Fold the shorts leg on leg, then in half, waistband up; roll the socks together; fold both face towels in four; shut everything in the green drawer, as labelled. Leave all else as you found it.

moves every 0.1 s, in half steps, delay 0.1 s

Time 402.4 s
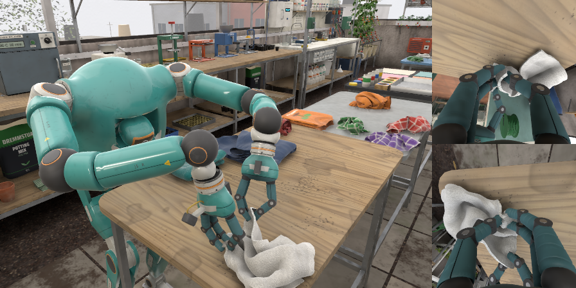C523 R505615387523597499427518566002t500491644i512511645m488509645e420574397 L521611410484588456594500467000t500505642i512494645m488492645e534569511

R484444515501504501500t500508497m500494498 L512450538511482497500
R484440518 L512446541513482499500
R483438520501502499500 L511442543514482500500
R481440524501502499500 L509442544514482500500
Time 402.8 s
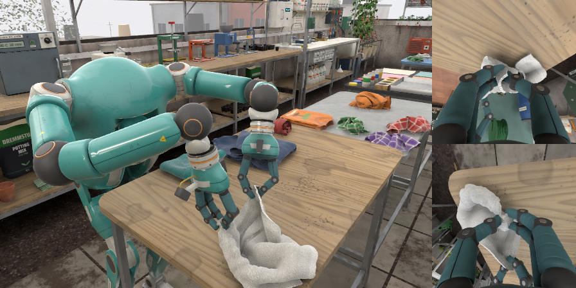C523 R502602391522597499429517568002t500491644i512510645m488509645e419569395 L524600418492592462598500480000t500505642i512494645m488492645e537561514

R480440525503504500500m500493498e492468491 L508444545516482499500
R481442524i500493498e487456490 L509446544514482500500
R483444525501502499500e489458491 L507448541513484499500
R484450527501502499500t500509496e487460493 L505454540513484499500
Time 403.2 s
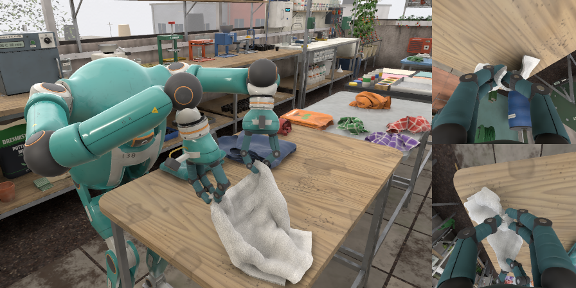C523 R498589396523597499430517570001t500491644i512510646m488509646e416561393 L526588428497596471600501494000t500505642i512495645m488492645e538553517

R483458525m500493497e489458494 L505460537511486500500
R486462522503502500500e492466497 L505464531508488500500
R488468520e493472499 L501470527508490500500
R491474517e490474498 L501476524508492500500
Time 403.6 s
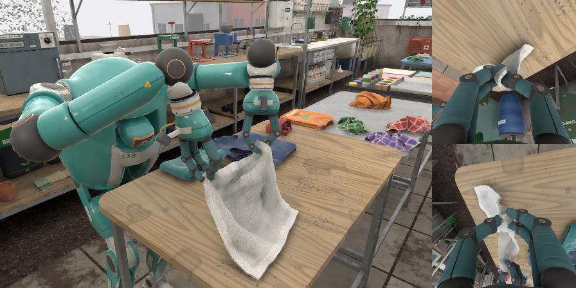C523 R494580402524597500431517571001t500491644i512510646m488509646e414554393 L527579436500597478600501504000t500505642i512495645m488492645e538547519

R491478514e490476498 L503480520506494500500
R493482513500502500500 L501484516504494499500
R494486511 L501486513504494499500
R496490504 L501492507
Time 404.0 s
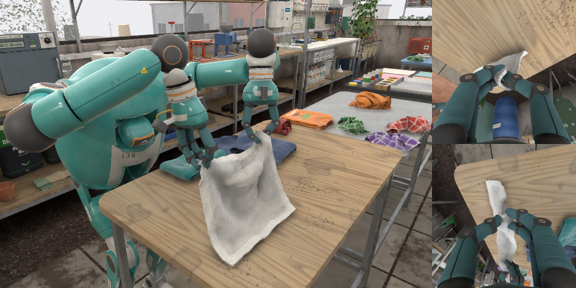C523 R493575405524597500432517572001t500491644i512510646m488509646e413550392 L527575440502598482600500509000t500505642i512495645m488492645e538545520

hold
L500500500
hold
hold
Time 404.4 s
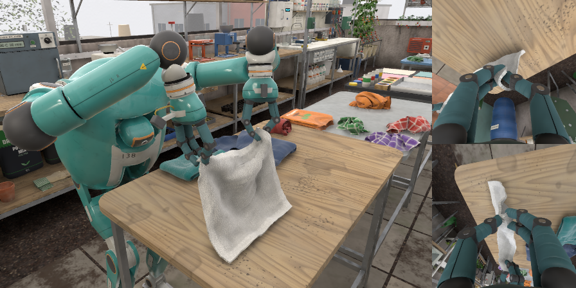C523 R492574405524597500432517572001t500491644i512510646m488509646e413550392 L527574441502598483600500510000t500505642i512495645m488492645e538545520

R501496501 L500496500
R501482501499500499500e504496504 L500482500e497486500
R499464501e506486509 L499464501499500499500e493468504
R499448501499500499500e504470513 L499446501e489452506
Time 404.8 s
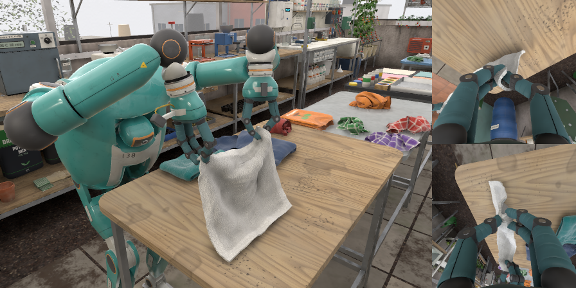C523 R492571405525597499432518571001t500491644i512510646m488509646e414548393 L528571441502598482600500510000t500505642i512495645m488492645e537541520

R499442501499500499500e504462516 L499442501499500499500e487448504
R499450501e501462516 L499452501e486450505
R499458501e496460516 L499458501e486452508
R499464501499500499500e493460515 L499464501499500499500e483454508
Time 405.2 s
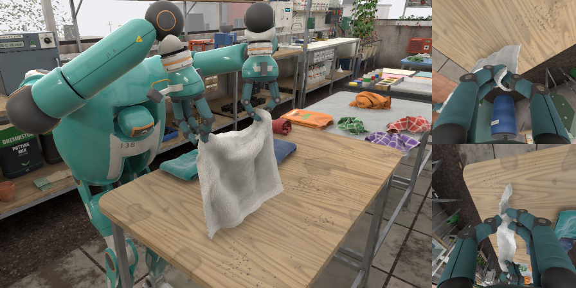C523 R492559406526597499433519571001t500491644i512510646m488509646e414539397 L527559441503598481600499510000t500505642i512495645m488492645e534529521

R499460501e493458521 L499460501e480450508
R500456500e494452525 L500454500e474444508
R500464500e494456528 L500464500e470448507
R501480499501500501500e495466532 L503480500501500501500e469458505
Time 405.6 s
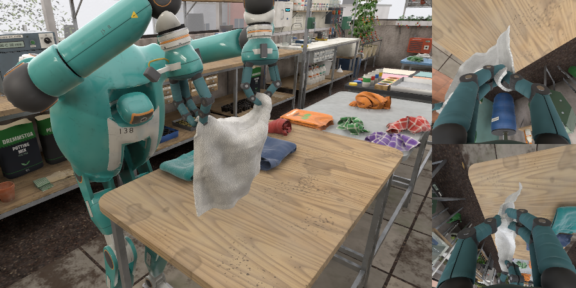C523 R492549406526596498433520571001t500491644i512510646m488509646e412529402 L527549441504598481600498510000t500505642i512495645m488492645e528518523

R503494497503500503500e497474537 L503494497503500503500e463466502
R504514496504500504500e503496523 L504514496504500504500e477488497
R503518497e506510506 L503518497
hold
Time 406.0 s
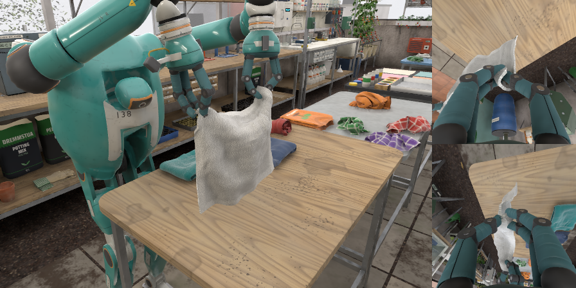C523 R492549405524597500432517571001t500491644i512510646m488509646e413528407 L527550441501599483600500509000t500505642i512495645m488492645e524515523

hold
hold
hold
hold
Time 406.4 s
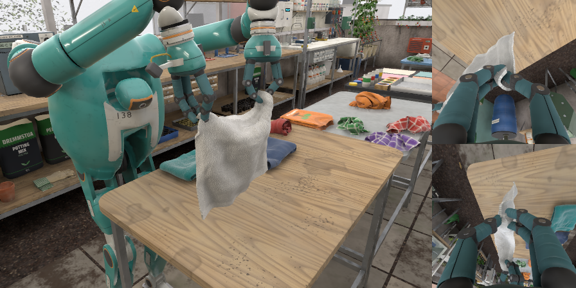C523 R492550405524597500432517572001t500491644i512510646m488509646e413527407 L527550441501599483600500510000t500505642i512495645m488492645e524514523

L501498499
hold
R497496503 L497496503
R493496507e492494497 L493500507500498500500
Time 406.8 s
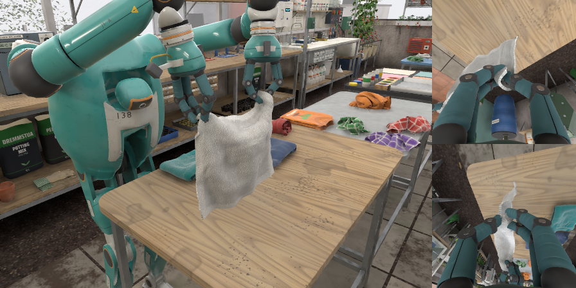C523 R492550405524597500432517572001t500491644i512510646m488509646e412527407 L527550441501599483600500510000t500505642i512495645m488492645e524514523

R489498508e487490493 L490504510500496500500
R486498511501500501500e485490493 L487504513503494500500
R483502514e485492493 L484508515503494500500
R481498515501498501500e479486490 L483506517501494501500
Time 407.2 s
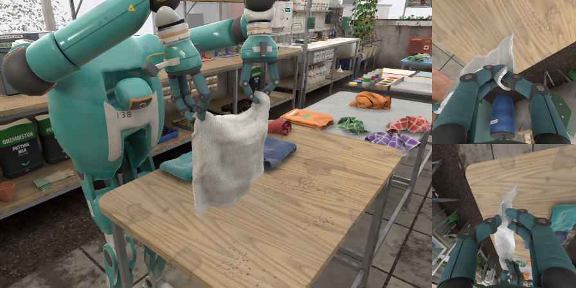C523 R490550407524597501432516572001t500491644i512510646m488509646e409526405 L525551443502599484599500513000t500505642i512495645m488492645e525514525

R477500520503498503500e479486490 L481510521501492501500
R474500522e478492488 L477512525503490500500
R470496527501500501500e473486490 L473508527503490500500
R466502531503500503500e472488488 L470512529504488501500
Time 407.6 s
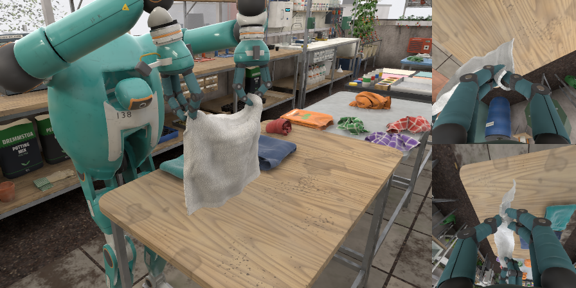C523 R485550412523597502431514571001t500491644i512510646m488509646e404523403 L521553448503599485598500519000t500505642i512495645m488492645e527516530

R464502532503498503500e473494490 L466514534504488501500
R460504533504498504500 L463516536504486501500
R459500535e472496491 L461512538504486501500
R457504536504500504500e468484490 L461512538506486503500
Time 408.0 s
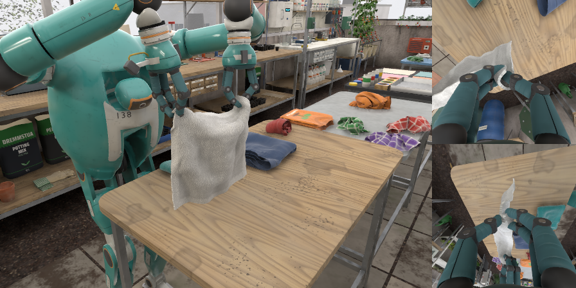C523 R476550419520598504430511571001t500491644i512510646m488509646e397522400 L513556456503599489596500529000t500505642i512495645m488492645e529517534

R459506538504498504500e470486493 L460512539506486503500
R459506538504498504500t500510496i500492497m500492497e476496493 L461512541504486504500
R461504535504498504500t500509496i500493497m500493497 L464508538504488507500
R461508532506500506500 L464512535504490510500
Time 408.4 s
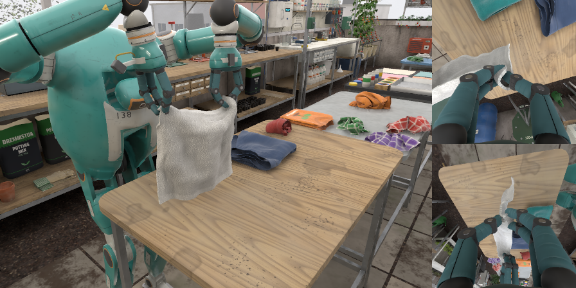C523 R467552428518598507430508571001t500492644i512510646m488509646e392521399 L504559465502600492592501539000t500505642i512495645m488492645e531518538

R466504531504500504500 L467506532501490507500
R469506528503498503500 L469506531501490507500
R471508525503498503500 L473506529503492506500
R479506521503500503500 L479504524503494506500
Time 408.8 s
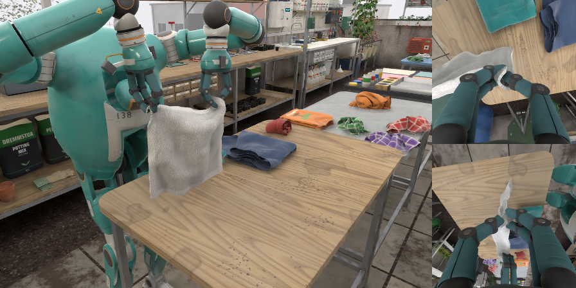C523 R459553434515598509429504570000t500493644i512509645m488508645e388522398 L497561472497600494589506546000t500505642i512495645m488492645e532518542

R481504518503500503500 L481504518501494504500
R483504514503500503500 L484502515501496504500
R486504511 L486502514501496504500
R489504511501498501500 L487502513
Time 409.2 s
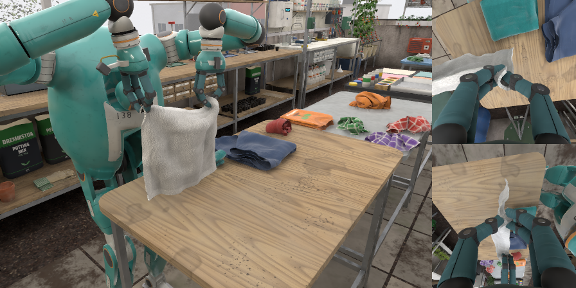C523 R455554438513599511429501570000t500493644i512509645m488508645e387522397 L493562476494600495587508549000t500505642i512495645m488492645e533519544

R490502510 L491502508501498501500
R496500504501500501500 L496500504
hold
hold
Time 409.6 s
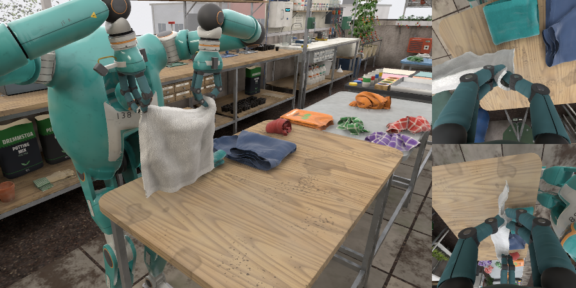C523 R454555440512599512429500570000t500493644i512509645m488508645e386522397 L492562478493600496586508550000t500505642i512495645m488492645e533519545

R500500500
hold
hold
hold
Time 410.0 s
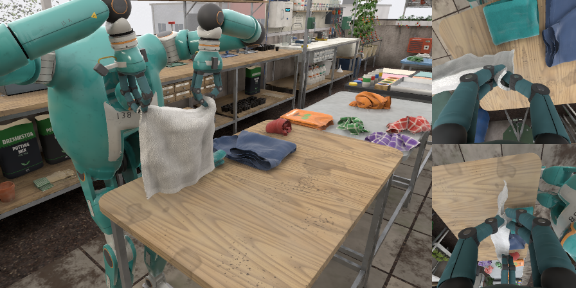C523 R454555440512599512429500570000t500493644i512509645m488508645e386522397 L492562478493600496586508550000t500505642i512495645m488492645e533519545

R503504497 L503504497
R506510494 L506510494
R507514493 L507514493
R509514492 L509516492
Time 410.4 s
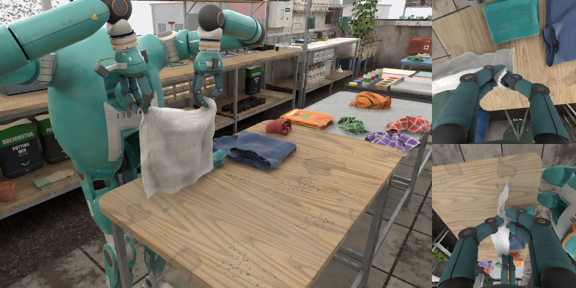C523 R454556439512599512428500570000t500493644i512509645m488508645e387523397 L492564477493600495586508550000t500505642i512495645m488492645e533520544

R510516490 L510516490
R511518489 L511518489
R513522487 L513522487
R516524485 L517524486
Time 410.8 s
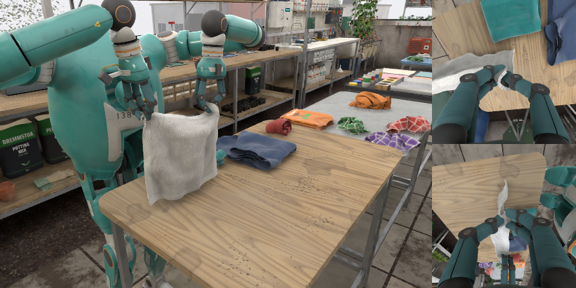C523 R457560437512599512429500570000t500493644i512509645m488508645e387526397 L495567475493600496586508550000t500505642i512495645m488492645e533522543

R519526482 L520526483
R520528480499500499500 L520528480
R523530478 L523532478
R527532473 L526534475
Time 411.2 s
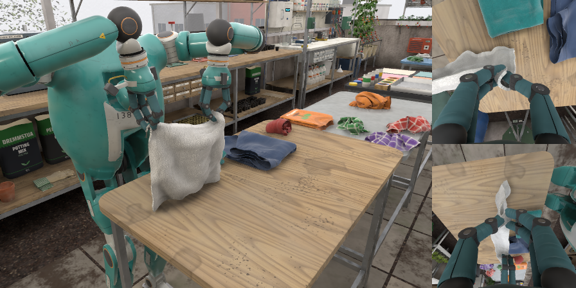C523 R461566433512599512428501570000t500493644i512509645m488508645e389530397 L499573471493600496586509550000t500505642i512495645m488492645e533526542

R530536471 L530534471
R531536469 L531536469
R533538468499502499500e513512504 L534538469497500500500
R534538466497502497500 L536538468497500503500
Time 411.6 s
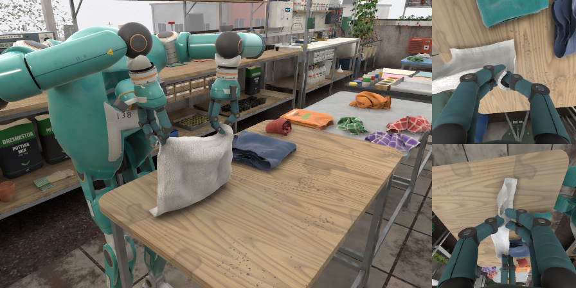C523 R467574426512599512429501570000t500493644i512509645m488508645e392533398 L505581464492600495586509550000t500505642i512495645m488492645e532530538

R537538464496500496500 L539538465497498503500
R537538464496500496500 L539538465497500503500
R537534464 L539534465497500503500
R536532465497502497500 L537530467497500503500
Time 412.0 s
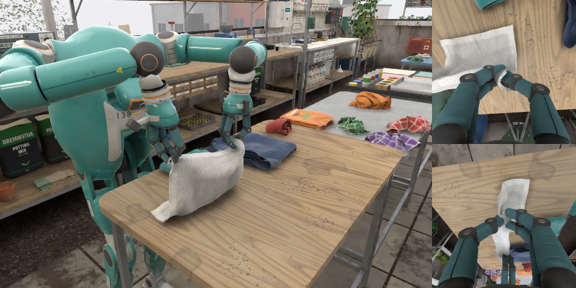C523 R476582418515598509429504570000t500493644i512509645m488508645e396537400 L514589456490599493586512550000t500505642i512495645m488492645e531535534

R534530466496502496500 L536526468496500501500
R533526468494502494500 L533522468494500500500
R533522468494502494500 L530520471493500499500
R530520471496500496500 L527518473493500499500
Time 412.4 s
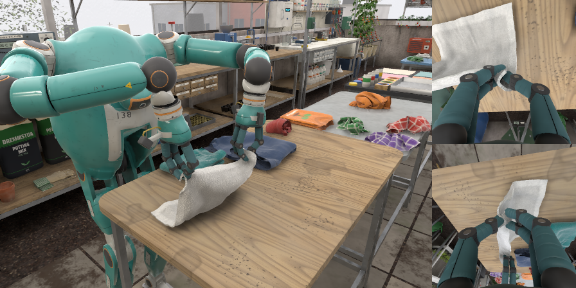C523 R483589410518598506430508571000t500493644i512509645m488508645e400540401 L521595449488599491585515550000t500505642i512495645m488492645e529538530

R527516473496500496500 L527514476494500497500
R524514476 L524512479496500499500
R521510479497502497500 L520508480496500499500
R519510482497502497500 L517508483496500499500
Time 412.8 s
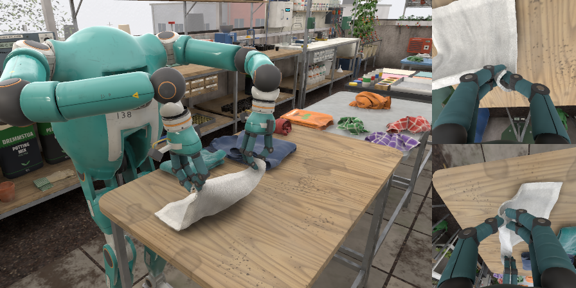C523 R489592405520598504430511571000t500493644i512509645m488508645e404541403 L527598444489599487586516549000t500505642i512495645m488492645e527540526

R516508485497500497500 L516506485496500499500
R514506486497500497500 L513506487
R513506487 L511504489497500500500
R511506489499500499500 L510504490
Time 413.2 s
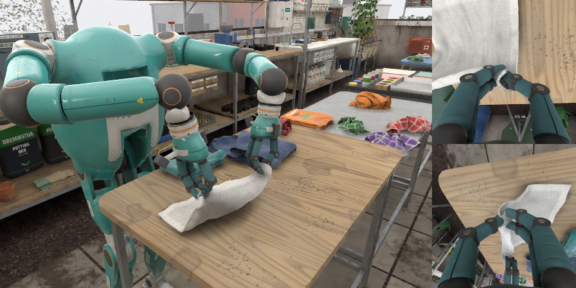C523 R493594401522598502431514571000t500493644i512509645m488508645e406542404 L530599440490598485586517549000t500505642i512495645m488492645e526540524

L506502494
R501500499 L501500499
hold
hold
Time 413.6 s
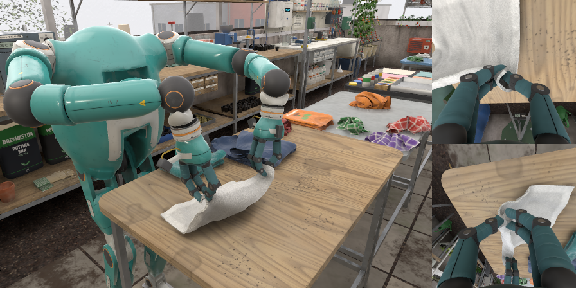C523 R494594400522598502431514571000t500493644i512509645m488508645e407542405 L531600439490598484586517548000t500505642i512495645m488492645e525541523

hold
hold
R496500504499502499500 L499500501499500501500
R491500508497502497500 L497500506
R489500511497502497500 L494500508496500501500
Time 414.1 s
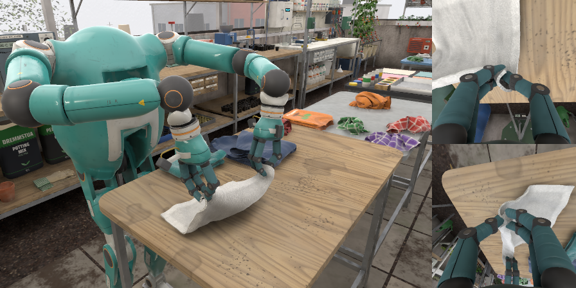C523 R493595401523597501432516571000t500493644i512509645m488508645e405542404 L531600440489598483586518548000t500505642i512495645m488492645e526541524

R489502514497502497500 L493500510494500503500
R486504517496502496500 L493500513496500504500
R481504518494504494500 L490502515496500504500
R477504522496504493500e469498488 L487502518494500506500
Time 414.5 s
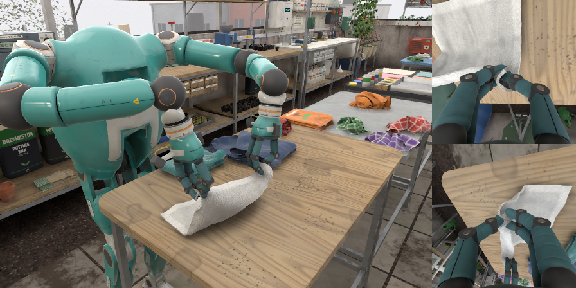C523 R490595404526596497434520572000t500493644i512508645m488508645e401543402 L529600443487597480585522547000t500505642i512495645m488492645e528542530

R474508525494504494500 L484504521493502507500
R471510528492504491500 L481506524493502507500
R468514534489506491500 L478508529491502508500
R464518535487506490500 L474512534490504510500
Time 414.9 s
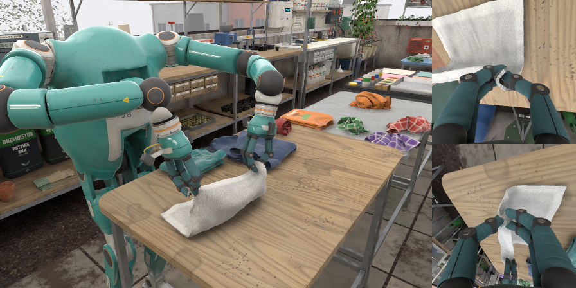C523 R483597411532594490438529573000t500493644i512508645m488508645e393544400 L524601448481595474585529545000t500505642i512495645m488492645e531544538

R464524538487506490500 L473520538491506511500
R463532539486506489500 L470526538491506511500
R464536535486506489500 L471528536490506510500
R469536531489506491500 L476528532491506508500
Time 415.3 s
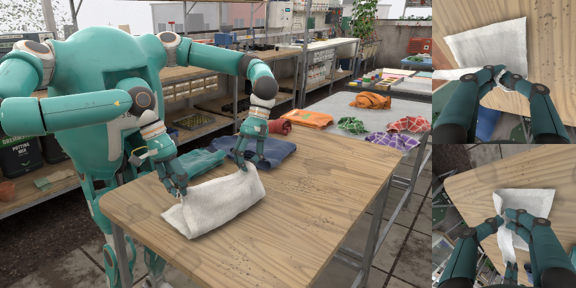C523 R476604419539589478444542572000t500493644i512508645m488508645e386549399 L518606456473591468584539539000t500505642i512495645m488492645e533549550

R474536528489504494500 L478528527494504508500
R478536524492504494500 L481528524496502507500
R479536521493504496500 L484528521496502507500
R483532517493502496500 L488526517497502506500
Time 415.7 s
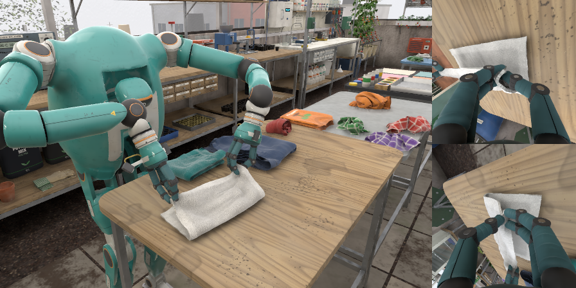C523 R470611424542586471449549570000t500493644i512508645m488508645e384555400 L514612461467588465582545535000t500505642i512495645m488492645e532554557

R486530514494502497500 L489524514496502504500
R490524510494502497500 L491520511496502504500
R493522510 L493518510
R494520508497500497500 L494516508499502501500
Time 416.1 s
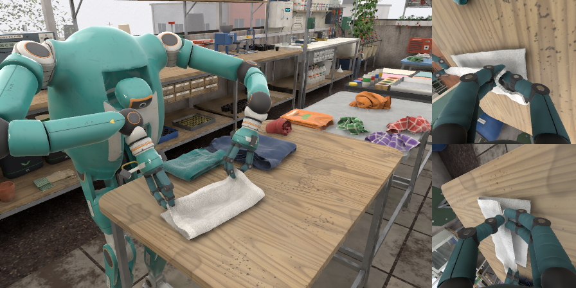C523 R468617427544584467450553569000t500493644i512508645m488508645e383560402 L511617464464586464581548533000t500505642i512495645m488492645e532557560

R494516506497500497500 L497512506499502501500
R496508501 L497508503
R499502501
R500500500 L500500500
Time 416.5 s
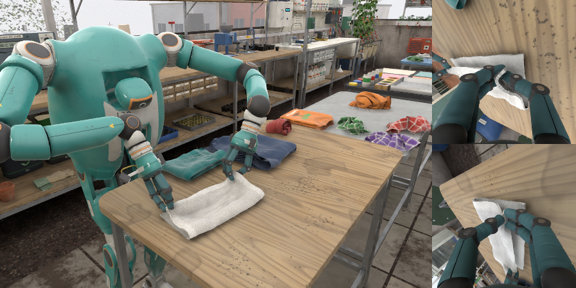C523 R467619427545583466451554568000t500493644i512508645m488508645e383562402 L511618465463585463581549532000t500505642i512495645m488492645e531558561

hold
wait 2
R499504501 L500504503
R497508503 L497508506
R496512504 L496510507
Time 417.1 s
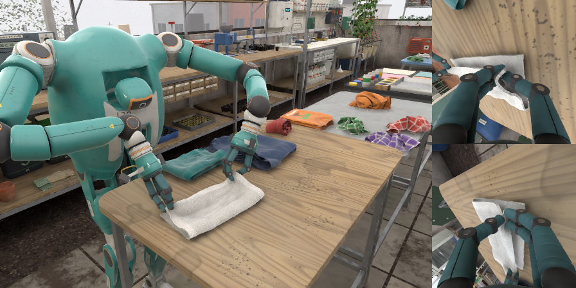C523 R467620428545583466451554568000t500493644i512508645m488508645e383562402 L510619465463585463581549532000t500505642i512495645m488492645e531558561

R496512504 L496512510
R496512504 L496512510
R499508504 L497508506
R500504503 L500504503
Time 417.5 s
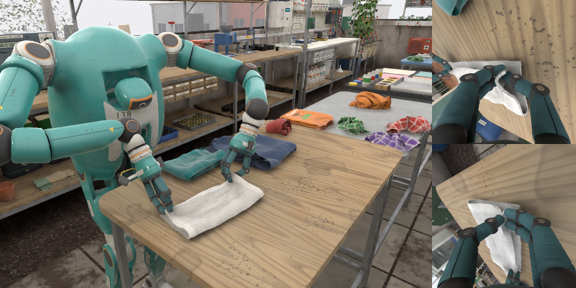C523 R466622429545583466451554568000t500493644i512508645m488508645e382564403 L510621467463585463581549532000t500505642i512495645m488492645e531559563

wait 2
L500500500
Rt500507497i500496499m500495498 Lt500485492i500512494m500515493
Rt500505498i500497499m500496499 Lt500489495i500509496m500511495
Rt500504498m500497499 Lt500491496i500507497m500510496
R499500501t500502499i500499500m500498500 Lt500494498i500504498m500507497
Rt500496501i500503501m500503501 L501498501t500504501i500496500m500499500
R497498500t500493501i500506501m500506501 Lt500509503i500492502m500495501
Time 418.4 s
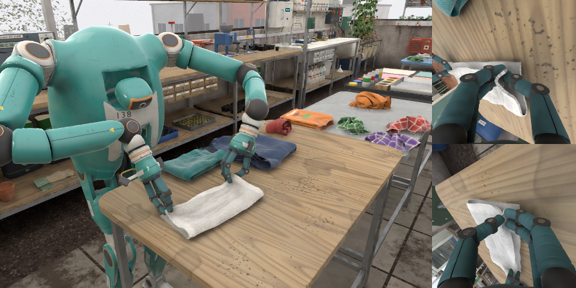C523 R466622429545583466451554568000t500492644i512508645m488508646e382564403 L510622467463585463581549532000t500505643i512494645m488492646e531559563

R497498503t500492501i500506501m500506501 L503498503t500510503i500492502m500494501
R497496503t500491501i500508501m500508501 L503498503t500513502i500489501m500490501
R494496506t500495500i500504500m500504500 L504496504t500506500i500495500m500495500
R491492508t500494500i500506500m500507500 L507494510t500507500i500493500m500493500
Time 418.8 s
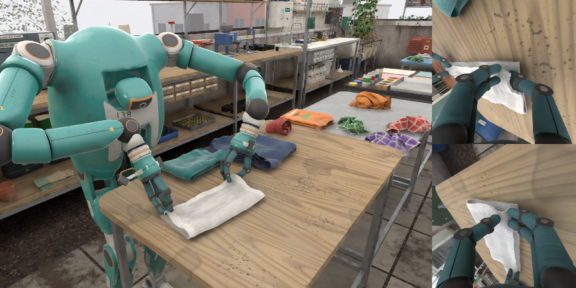C523 R465622429545583466451554568016t500483646i512516646m488515647e382564403 L510621468463585463581549532016t500517646i512484647m488484647e531558564

R486490514t500497500m500504500 L513490516t500503500i500496500m500497500
R476484524t500495500i500505500m500505500 L521484524t500504500i500495500m500495500
R469478531500502500500i500504500m500504500 L526476533t500503500i500496500m500496500
R469470528503504503500t500496500i500504500m500504500 L525468531504498496500t500504500i500496500m500496500
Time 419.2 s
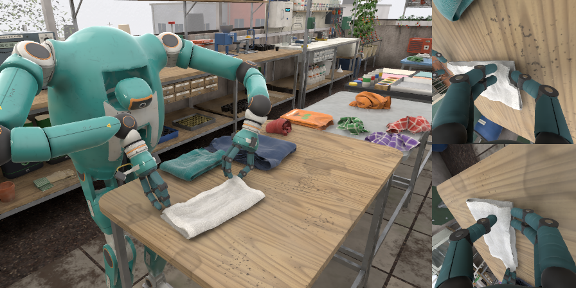C523 R461619433545583466451554568026t500478645i512521646m488521647e381564403 L514618472463585463581549532026t500522646i512479647m488479647e532555569

R474462517507506507500t500497500i500504500m500504500 L521462524510498490500t500504500i500496500m500496500
R477456505513508510500 L517456514511498486500
R479452496515508513500t500497500i500503500m500503500 L514452509514496483500t500503500i500496500m500496500
R482452490515510513500t500498500 L507452501517494483500
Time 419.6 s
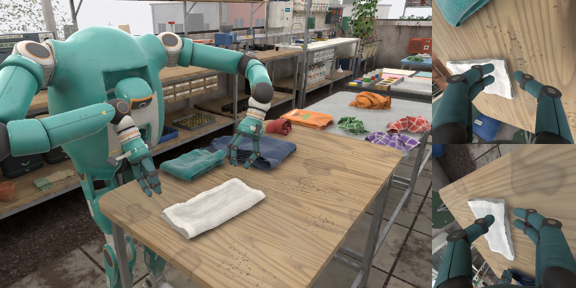C523 R455610437538587470452547574033t500474645i512525646m488525647e381558400 L519610477471591469584539537034t500526646i512475647m488475647e534547570

R487454484517512514500t500498500i500502500m500502500 L501456493517494483500t500503500i500497500m500497500
R490458479515514516500 L497464486517494486500
R493462476514514514500t500498500i500501500m500501500 L496468482516494487500t500503500i500498500m500498500
R496468479514510511500t500499500 L497474480513494490500
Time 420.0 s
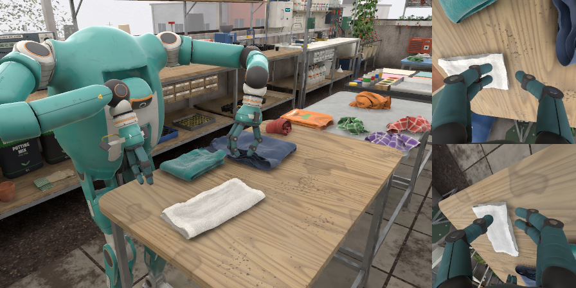C523 R452600433526594477455533583038t500472645i512527646m488527647e380550398 L519601475483596480586524545040t500529646i512472647m488472647e535541561

R497470480511508509500t500499500i500501500m500501500 L495478480510496493500i500498500m500498500
R499476482508508509500 L495482483510496493500i500499500
R497480483506506509500 L496484484507498493500
R499488490504504504500 L499490490504498496500
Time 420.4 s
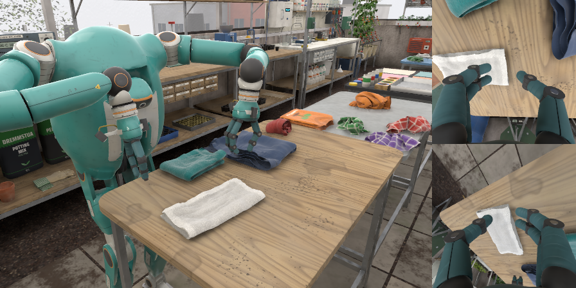C523 R451594429518597484459523588039t500471645i512528646m488528647e380546397 L518596472490599487586515549044t500531646i512470647m488470647e535539553

hold
hold
R493498499500504500500t500499500 L500506497
R487496496500508500500i500501500m500501500 L500512494497498500500t500501500i500499500
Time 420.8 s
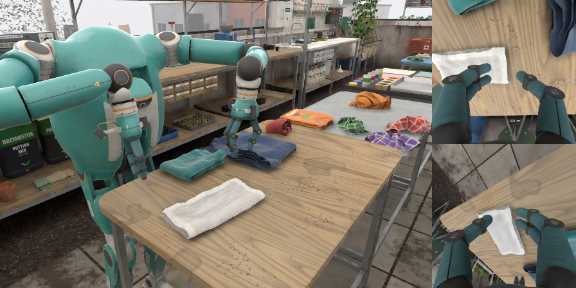C523 R451593428517597485460521589040t500471645i512528646m488528647e379545397 L518596471492599488586513550044t500531646i512470647m488470647e535539552

R479494493503512500500 L500516492496496499500
R473492493504516501500t500498500i500502500m500502500 L502518487496494496500m500499500
R465490490506520500500 L502524482496494496500
R459488487506524500500t500498500i500502500m500502500 L502530479493492496500t500501500i500499500
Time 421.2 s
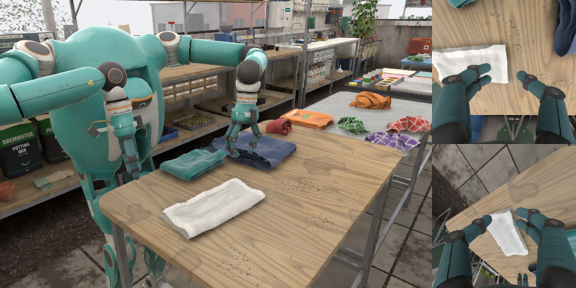C523 R446592427515598485469519593042t500470646i512529647m488529647e373544397 L519599468494599485584513552045t500532646i512470647m488470647e534541551

R455486485507528501500i500502500 L500534477493490496500
R452486485507528501500t500498500i500502500m500502500 L500536477492490494500i500499500m500499500
R452486485507528501500i500502500 L502536476492490494500
R458486488507526501500t500498500i500502500m500502500 L502530479494492494500
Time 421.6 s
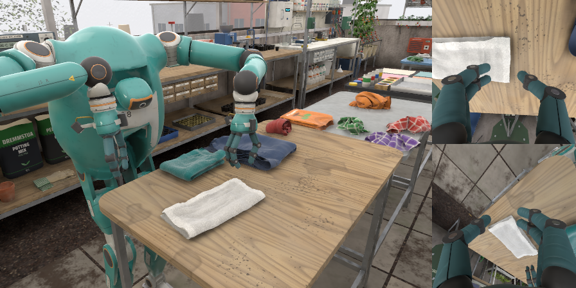C523 R436589423512599487490514598046t500468645i512531647m488531647e362540396 L519607463498598479581513558046t500532646i512469647m488469647e533546549

R465490490506522503500 L502526482496492496500
R470492490504518501500m500502500 L503522486494494497500t500501500i500499500
R479492493503514500500t500499500 L500516489496496499500
R483494494503510500500 L500512492497496497500
